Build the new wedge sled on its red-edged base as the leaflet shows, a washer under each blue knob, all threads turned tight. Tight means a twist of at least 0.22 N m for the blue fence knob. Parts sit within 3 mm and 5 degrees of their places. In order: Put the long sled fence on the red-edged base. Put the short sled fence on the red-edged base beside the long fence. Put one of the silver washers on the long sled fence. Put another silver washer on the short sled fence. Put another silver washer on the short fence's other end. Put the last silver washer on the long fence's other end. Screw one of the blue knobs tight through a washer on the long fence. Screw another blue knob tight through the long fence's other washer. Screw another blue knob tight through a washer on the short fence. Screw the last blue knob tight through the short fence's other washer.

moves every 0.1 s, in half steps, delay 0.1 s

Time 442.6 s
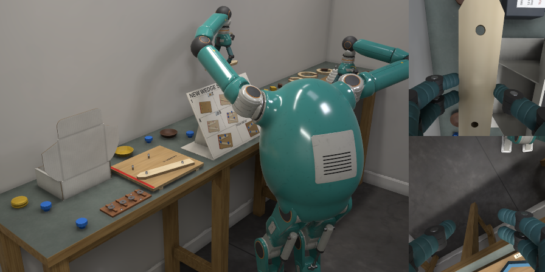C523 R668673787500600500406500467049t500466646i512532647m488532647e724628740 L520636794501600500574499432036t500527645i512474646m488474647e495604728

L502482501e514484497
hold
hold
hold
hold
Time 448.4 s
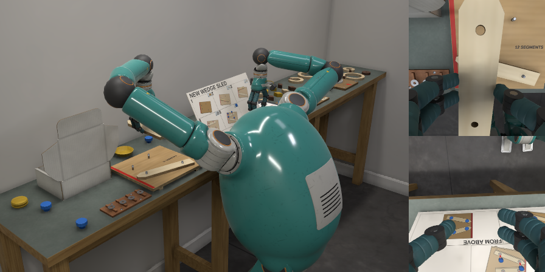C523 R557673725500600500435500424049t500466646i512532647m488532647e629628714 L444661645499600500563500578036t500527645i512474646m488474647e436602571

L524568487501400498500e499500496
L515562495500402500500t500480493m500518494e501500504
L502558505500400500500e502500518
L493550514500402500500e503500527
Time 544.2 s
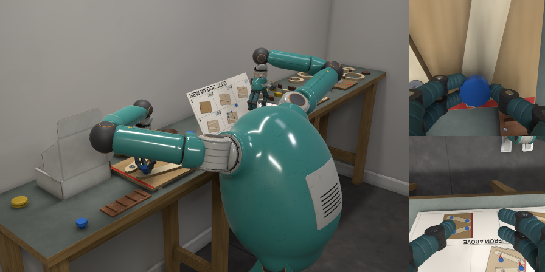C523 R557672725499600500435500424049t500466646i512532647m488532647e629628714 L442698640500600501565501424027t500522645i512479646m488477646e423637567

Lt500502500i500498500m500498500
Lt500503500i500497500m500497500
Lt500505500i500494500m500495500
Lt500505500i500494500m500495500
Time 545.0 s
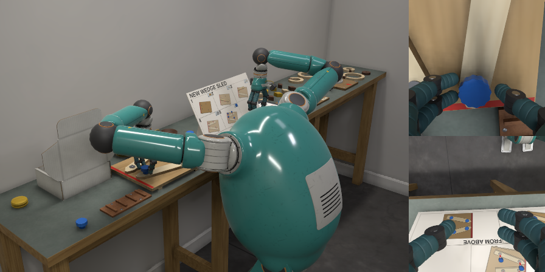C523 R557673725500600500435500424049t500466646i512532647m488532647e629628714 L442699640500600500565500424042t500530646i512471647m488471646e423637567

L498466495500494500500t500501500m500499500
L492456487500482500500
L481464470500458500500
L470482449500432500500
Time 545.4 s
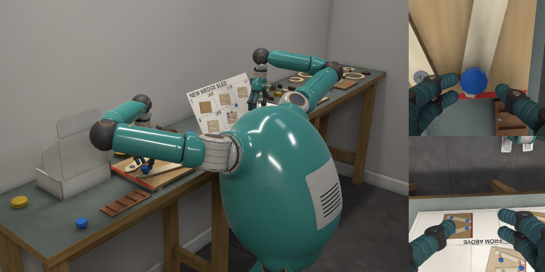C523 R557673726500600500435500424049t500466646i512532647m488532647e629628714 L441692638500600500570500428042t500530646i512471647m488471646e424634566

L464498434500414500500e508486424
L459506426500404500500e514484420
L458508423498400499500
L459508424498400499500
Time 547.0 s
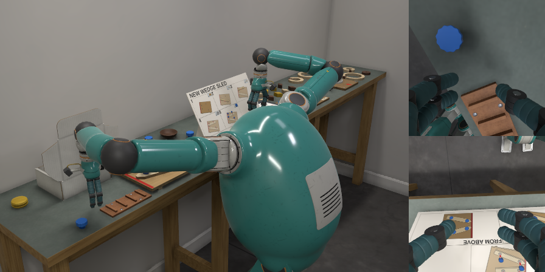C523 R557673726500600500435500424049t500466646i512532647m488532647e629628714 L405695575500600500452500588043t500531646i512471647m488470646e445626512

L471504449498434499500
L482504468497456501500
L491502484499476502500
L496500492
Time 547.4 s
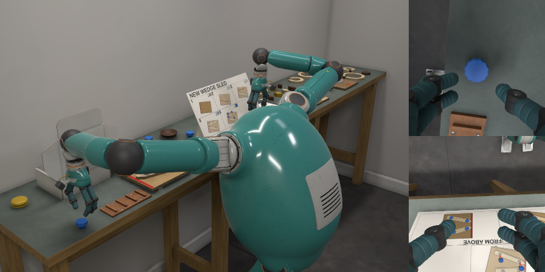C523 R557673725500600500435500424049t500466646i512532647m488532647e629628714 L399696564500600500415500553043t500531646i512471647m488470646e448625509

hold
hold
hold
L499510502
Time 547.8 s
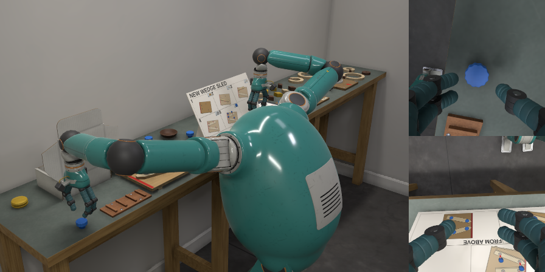C523 R557673725500600500435500424049t500466646i512532647m488532647e629628714 L399696563499600500413499549043t500531646i512471647m488470646e449625509

L497520501
L496528501499500497500
L496530501
L498530499
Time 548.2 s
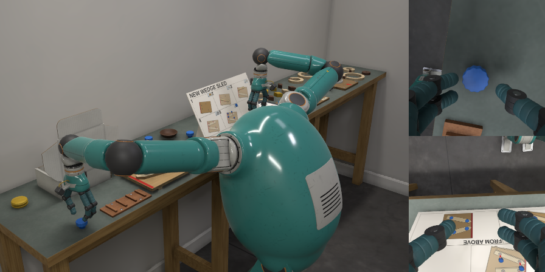C523 R557673725500600500435500424049t500466646i512532647m488532647e629628714 L398701563500600500413500550043t500531646i512471647m488470646e448626510

L500526500
L502522501
L502518501
L500510500
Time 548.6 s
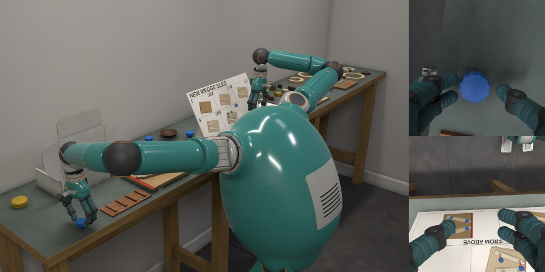C523 R557673725500600500435500424049t500466646i512532647m488532647e629628714 L398706563501600500413501550043t500531646i512471647m488470646e446627511

hold
hold
Lt500496500i500504500m500504500
Lt500495500i500505500m500505500
Lt500495500i500505500
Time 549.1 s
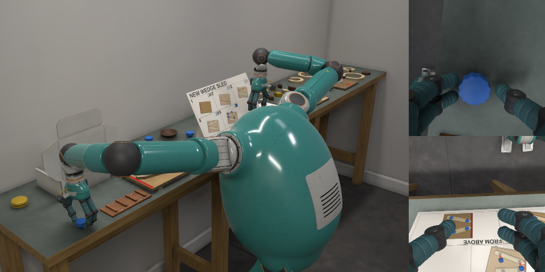C523 R557673725500600500435500424049t500466646i512532647m488532647e629628714 L398707563500600500413501550040t500529646i512472647m488472646e446627511

Lt500495500i500505500m500505500
Lt500495500i500505500m500505500
Lt500499500i500501500m500501500
Lt500493498i500506498m500504499
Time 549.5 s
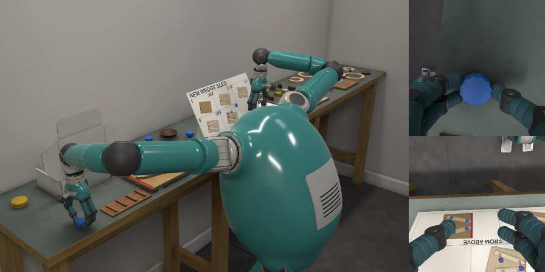C523 R557673725500600500435500424049t500466646i512532647m488532647e629628714 L398707563500600500413501550029t500524646i512477647m488477646e446627511

Lt500485495i500511496m500509497
Lt500483493i500513495m500511496
Lt500485494i500512496m500510497
Lt500488496i500511497m500509498
Lt500489497
hold
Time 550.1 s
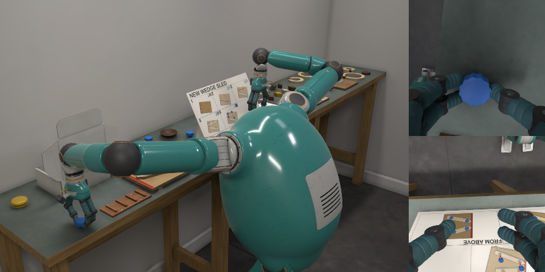C523 R557673725500600500435500424049t500466646i512532647m488532647e629628714 L398707563500600500413500550028t500522645i512477646m488478646e446627511

L500498500
L500488500
L501472503i500510497m500507498
L507448511500496500500t500489496
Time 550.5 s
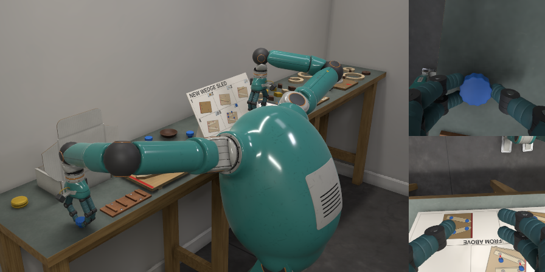C523 R557673725500600500435500424049t500466646i512532647m488532647e629628714 L398705563500600500413501550028t500523645i512478646m488478646e446627511

L516430525500492500500i500509498
L539436557500484500500t500489497
L560456587500474500500
L569470603500470500500
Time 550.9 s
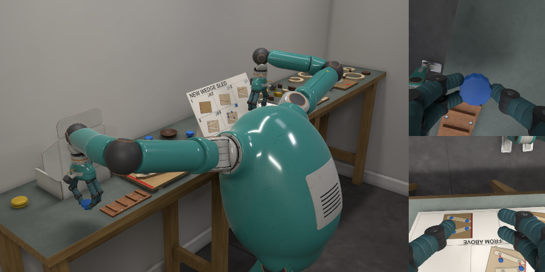C523 R557673725500600500435500424049t500466646i512532647m488532647e629628714 L404692572500600500409500541028t500523645i512477647m488478646e447625511

L571476604500468500500
L571480604500468500500t500488496i500511497m500508498
L572484602501468498500t500487496e452510568
L573488605501468498500t500486495m500509497e452506580
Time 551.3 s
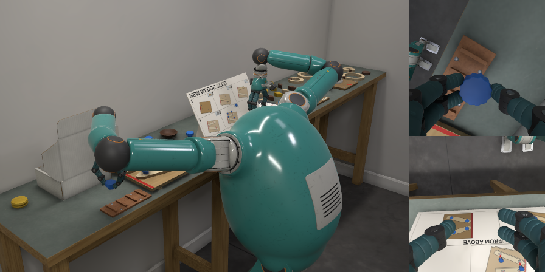C523 R557673725500600500435500424049t500466646i512532647m488532647e629628714 L420687595499600500402499519028t500523645i512477647m488478646e438628520

L573492605500466500500t500487496e454506594
L575498606500466500500
L573500605501468498500
L573506605501468498500
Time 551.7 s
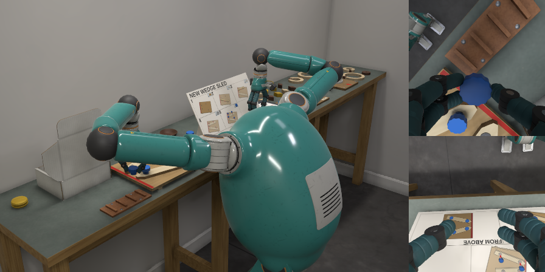C523 R557673725500600500435500424049t500466646i512532647m488532647e629628714 L436686617499600500400499495028t500523645i512477647m488478646e428630540

L573510605500466500500t500490496i500509497m500507498
L573514605500466500500t500491497i500508498m500506499e494506628
L571518604502468501500t500489496i500510497m500507498e507500624
L572520602502468501500t500487496i500511497m500508498
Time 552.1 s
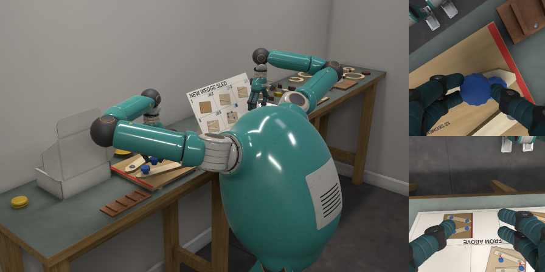C523 R557673726500600500435500424049t500466646i512532647m488532647e629628714 L452688640500600499404500471028t500523645i512477647m488478646e424632568

L570520600500468500500t500486495i500512496m500509497
L564518593500472500500t500488496i500510497m500508498
L554516579502476501500t500487496i500511497m500509498
L538512554503484499500i500512496m500509497
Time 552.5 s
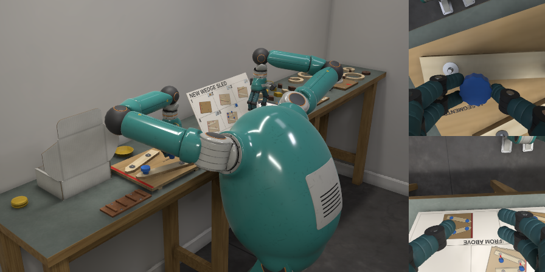C523 R557673726500600500435500424049t500466646i512532647m488532647e629628714 L466692661500600499413499451028t500523645i512477647m488478646e430633594

L523508532503490499500t500489496i500510497m500508497
L510502514t500490497i500509498m500507498
Lm500506499
hold
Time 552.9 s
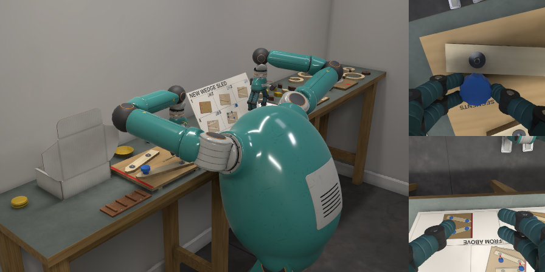C523 R557673725500600500435500424049t500466646i512532647m488532647e629628714 L471694667500600500416500445028t500523645i512477647m488478646e434634603

Lm500507498
hold
L504502495
L509504486
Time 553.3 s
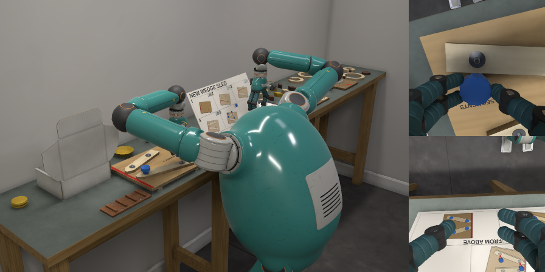C523 R557673725500600500435500424049t500466646i512532647m488532647e629628714 L471694667500600500416500445028t500523645i512477647m488478646e434634602

L514504478t500491497m500506498
L518506474
L513508481i500509497
L506508489
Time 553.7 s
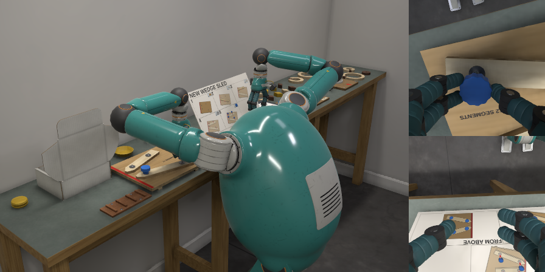C523 R557673725500600500435500424049t500466646i512532647m488532647e629628714 L474695663500600500416500445028t500523645i512477647m488478646e433635601

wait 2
L500500500t500490497
Lm500507498
hold
L502502501
L502504501
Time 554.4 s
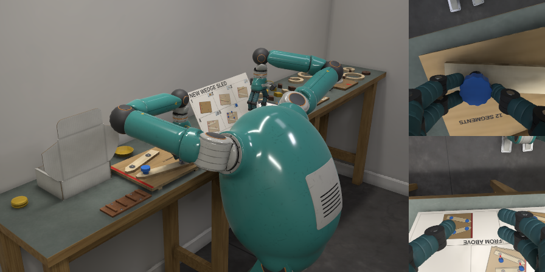C523 R557673725500600500435500424049t500466646i512532647m488532647e629628714 L474696662500600500416500445028t500523645i512477647m488478646e432635600

L500506500
L500508500
L500508500
L500508500
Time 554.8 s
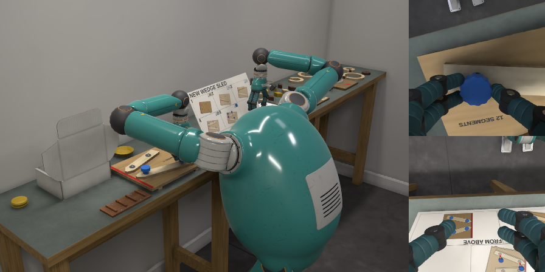C523 R557673725500600500435500424049t500466646i512532647m488532647e629628714 L474697662500600500416500445028t500523645i512478646m488479646e432636600

L500500500t500487496i500510497m500507498
Lm500508498
hold
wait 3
L500500500499510502500t500489497i500508498m500506499
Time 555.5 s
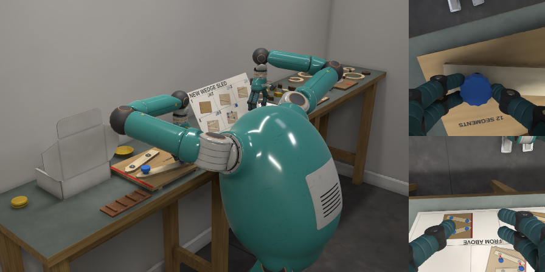C523 R557673725500600500435500424049t500466646i512532647m488532647e629628714 L474697662500600500416500445028t500523645i512478646m488479646e432636600

L500502500500542500500
L501502498500574500500
L501502498500586500500t500488496
L501502498500588500500t500487496i500510498m500508498
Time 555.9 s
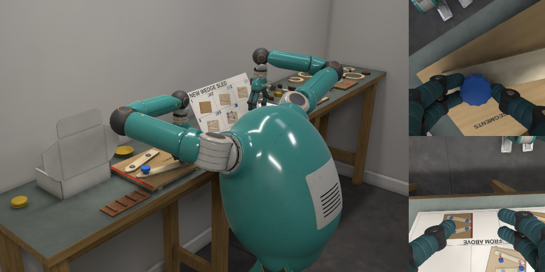C523 R557673725500600500435500424049t500466646i512532647m488532647e629628714 L474697662500600500402500480028t500523645i512478646m488478646e432637600

L501502498500588500500t500486495i500511497
L501504498500588500500m500509497
L501504498500588500500
L499502497500588500500i500510497
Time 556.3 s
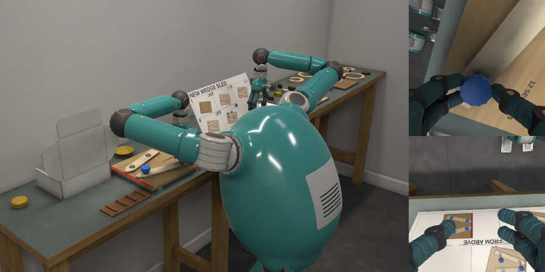C523 R557673726500600500435500424049t500466646i512532647m488532647e629628714 L475697662500600501410500543028t500523645i512478646m488479646e432639600

L499504497500590500500m500508498
L499504497500588500500
L499502497500588500500
L499502497500588500500
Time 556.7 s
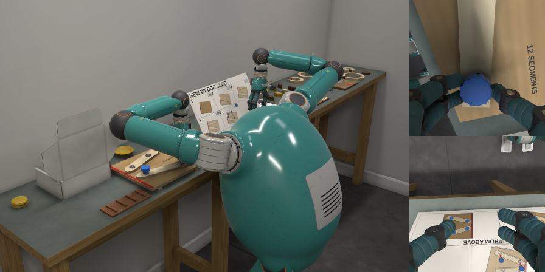C523 R557673726500600500435500424049t500466646i512532647m488532647e629628714 L475697662500600501455500589028t500523645i512478646m488479646e432640600

L499502497500588500500
L496502499500588500500
L496504499500588500500
L496504499500588500500
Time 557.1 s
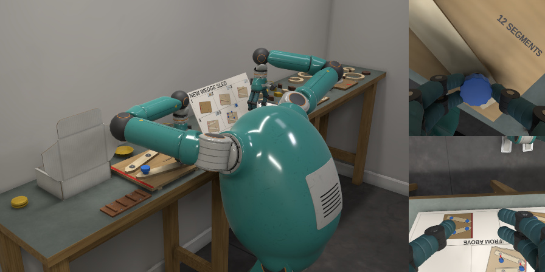C523 R557673725500600500435500424049t500466646i512532647m488532647e629628714 L475697662501600500520500598028t500523645i512478646m488479646e432642600

L496502499500588500500
L496502501500588500500
L496502501502588501500
L496502501502588501500
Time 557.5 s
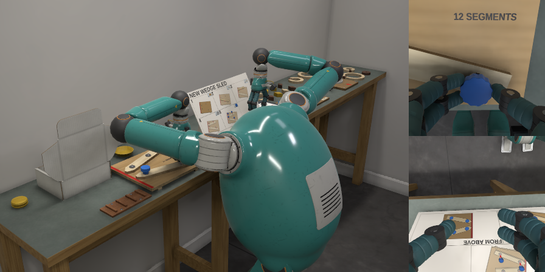C523 R557673725500600500435500424049t500466646i512532647m488532647e629628714 L475697662501600500575500566028t500523645i512478646m488479646e432643601

L496502501500588500500
L497504503500588500500
L497502503500586500500
L497502503501588498500
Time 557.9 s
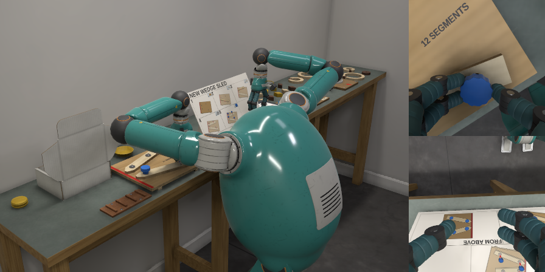C523 R557673725500600500435500424049t500466646i512532647m488532647e629628714 L475697662500600500600500506028t500523645i512478646m488479646e432645601

L497502503501588498500
L497502503500586500500
L499502502502586501500
L499502502501588498500
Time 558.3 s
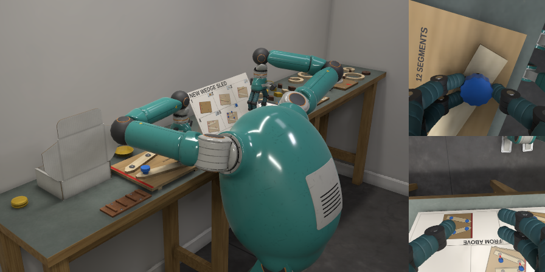C523 R557673725500600500435500424049t500466646i512532647m488532647e629628714 L475697662500600499583500445028t500523645i512478646m488479646e432646601

L499502504501590498500
L499502504500588500500
L501502503500588500500
L501502503501588498500
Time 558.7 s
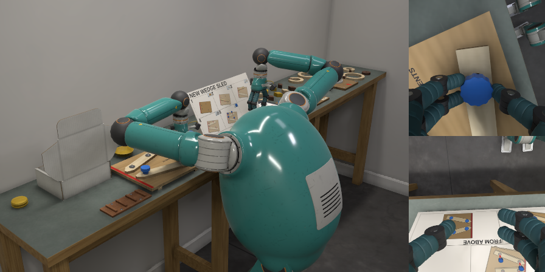C523 R557673725500600500435500424049t500466646i512532647m488532647e629628714 L474697662500600500532500405028t500524645i512478646m488479646e432647601

L501502503501588498500
L501502503500588500500
L501502503500578500500
L502502501500546500500
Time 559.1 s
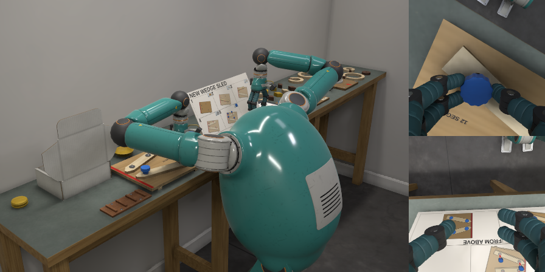C523 R557673725500600500435500424049t500466646i512532647m488532647e629628714 L474697662500600500468500405028t500524645i512478646m488479646e432647601

hold
hold
L500500500i500509498m500507498
L500498500499498497500t500494498i500504499m500503499
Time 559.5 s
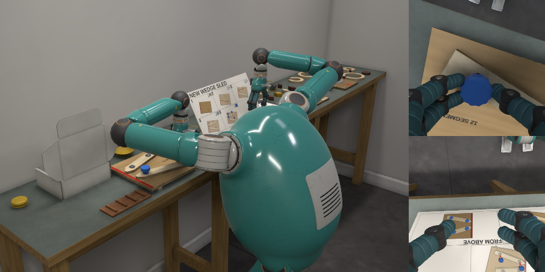C523 R557673725500600500435500424049t500466646i512532647m488532647e629628714 L474697662499600500456500410028t500523645i512478646m488479646e432648601

Lt500501500i500499500m500499500
L501498498500490500500t500502500i500499500m500499500
L501500498500450500500t500503500i500497500m500497500
L501500498500408500500t500503500
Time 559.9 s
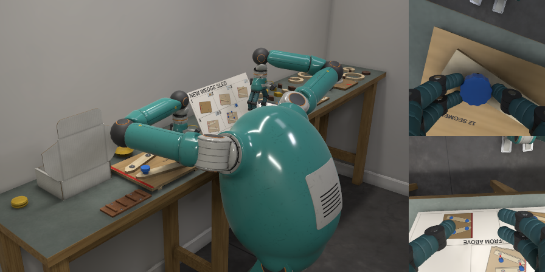C523 R557673726500600500435500424049t500466646i512532647m488532647e629628714 L474697661500600500463500407032t500525646i512477647m488477646e432648601

L500500500500386500500m500498500
L500500500499382502500t500501500
L502500501499380502500i500499500m500499500
L502500501500382500500i500499500m500499500
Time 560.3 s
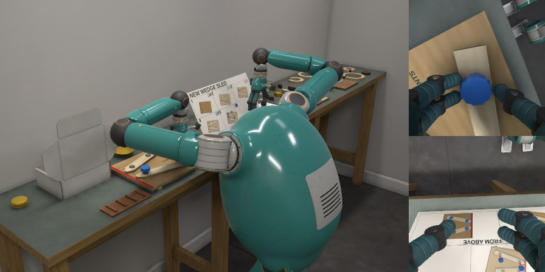C523 R557673725500600500435500424049t500466646i512532647m488532647e629628714 L474697661500600500544500410036t500528646i512475647m488475646e431647601

L502500501500380500500i500499500m500499500e500490500
L499500502500380500500i500499500
L499500502500380500500m500499500
L501500503500380500500
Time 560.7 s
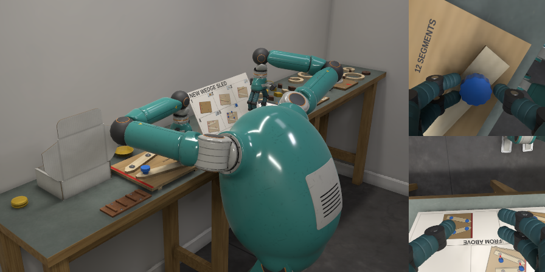C523 R557673725500600500435500424049t500466646i512532647m488532647e629628714 L475697662500600501597500477037t500528646i512474647m488474646e432646601

L501500503499380502500
L499500502499380502500
L499500502500382500500
L497500501500380500500
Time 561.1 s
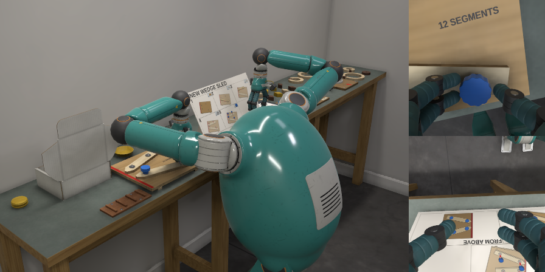C523 R557673726500600500435500424049t500466646i512532647m488532647e629628714 L475697662499600500579500562038t500528646i512473647m488473646e432645601

L497500501500380500500
L498500499499380502500e500488500
L498500499499380502500
L498500499500380500500
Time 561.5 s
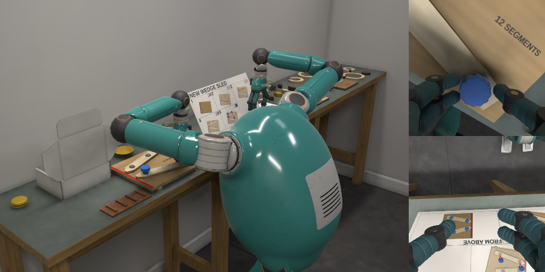C523 R557673725500600500435500424049t500466646i512532647m488532647e629628714 L474697662499600500502500600038t500528646i512473647m488473646e432644601

L498500499500382500500
L498500499500382500500
L500500500500380500500
L501500498500380500500
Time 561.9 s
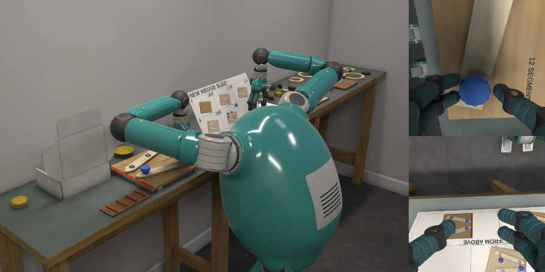C523 R557673725500600500435500424049t500466646i512532647m488532647e629628714 L474697662500600500424500565038t500528646i512473647m488473646e432643601

L499500497499380502500
L499500497499382502500t500496500i500504500m500504500e501488498
L501500498500380500500t500495500i500505500
L501500498500390500500m500504500
